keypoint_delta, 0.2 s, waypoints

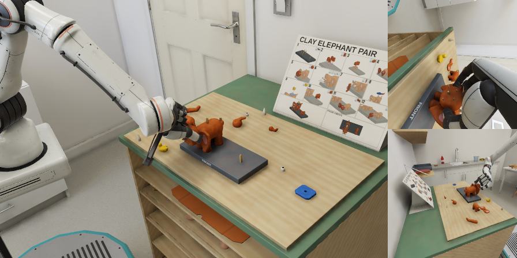R -78 623 988, 62 66 41, -60 6 80, 36, tips 21 29 166, 21 108 168, 9 64 89, -14 61 80, -31 60 72. Base. Camera 730, -6 52 85, 99 11 0

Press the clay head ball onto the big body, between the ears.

R493501494503499497498500504t501499505i500501505m500500500r500500500l501500500 B500500500
